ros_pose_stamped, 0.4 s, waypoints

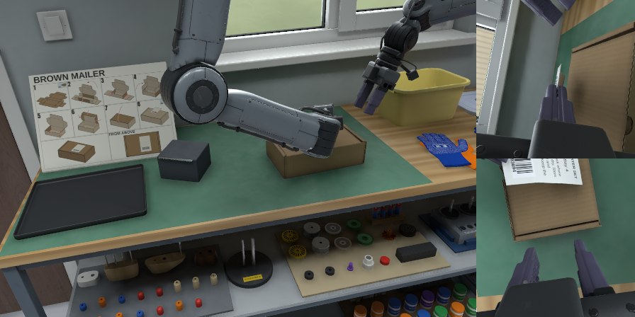R 333 -150 947, -4 42 -91, 100 9 0, 46. L 278 -16 947, 87 -41 -27, -30 -2 -95, 0. Base. Camera -637 348 1376, 87 -10 -49, -15 -99 -6
right_pose: {position: {x: 0.3332, y: -0.1502, z: 0.9465}, orientation: {x: -0.657, y: -0.722, z: -0.146, w: 0.162}}
right_gripper: {position: 0.0465}
left_pose: {position: {x: 0.2780, y: -0.0164, z: 0.9470}, orientation: {x: -0.477, y: 0.638, z: -0.533, w: 0.285}}
left_gripper: {position: 0.0003}
base: {forward: 0.0000, left: 0.0000, turn_left: 0.000}

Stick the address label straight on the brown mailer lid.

right_pose: {position: {x: 0.3330, y: -0.1507, z: 0.9465}, orientation: {x: -0.657, y: -0.722, z: -0.146, w: 0.162}}
left_pose: {position: {x: 0.2808, y: -0.0154, z: 0.9267}, orientation: {x: -0.469, y: 0.644, z: -0.536, w: 0.278}}
left_gripper: {position: 0.0000}
base: {forward: 0.0001, left: -0.0001, turn_left: 0.000}
